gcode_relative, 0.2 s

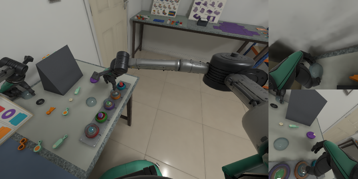R 544 -3 71, -1 0 -100, 91 42 -1, 53, tips 17 14 125, 24 82 126, 6 82 125, -10 40 66, -21 39 60. L 624 471 19, -1 0 -100, -18 -98 0, 48, tips 15 -12 124, 24 -75 126, 6 -74 125, -10 -42 58, -22 -41 53. Base. Head -14 42. Camera 136 -20 489, 63 -18 -76, -24 -97 3

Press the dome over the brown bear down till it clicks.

T1 G91 G1 X0.1 Y0.2 Z0.8 A0.0 B0.0 C0.0 S55.2
T1 M100 (thumb) -1.5 -1.9 0.5
T2 G91 G1 X0.0 Y0.0 Z0.0 A0.0 B0.0 C0.0 S32.7
